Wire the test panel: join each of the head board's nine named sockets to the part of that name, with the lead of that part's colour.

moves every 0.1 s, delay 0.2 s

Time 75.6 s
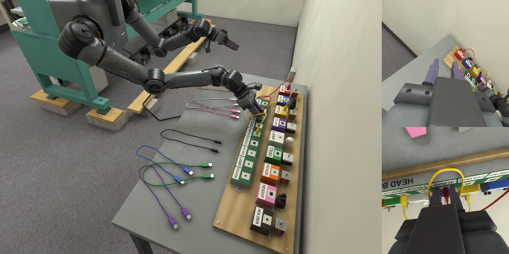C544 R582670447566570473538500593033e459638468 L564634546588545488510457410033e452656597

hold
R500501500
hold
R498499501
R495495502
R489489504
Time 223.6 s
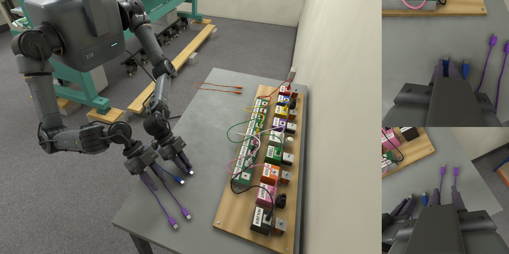C544 R475663349555571456437500422030e370656396 L498680377555571456438500422015e468639492

hold
R500500501 L500496500
R502500504 L502491503
R506499513 L509487511
R512499523 L517486520
R517500533 L524489530
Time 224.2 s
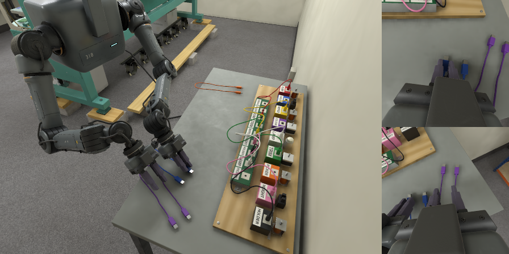C544 R476662352555571456437500422030e371657397 L499677378555571456437500422015e470640494

R519500536500499500500 L527493534
R519501529 L522497527
R518504518 L514498517
R514506505 L506498507
R510506497
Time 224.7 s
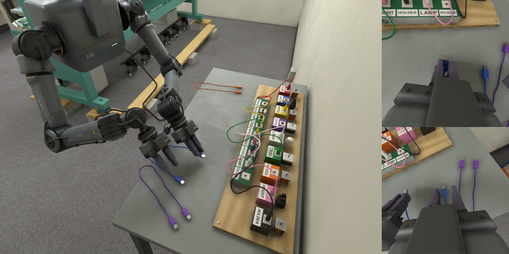C544 R486663368555571456438500422030e375656397 L510673393555571456437500422015e476646507

R505504497
R502502498
hold
hold
hold
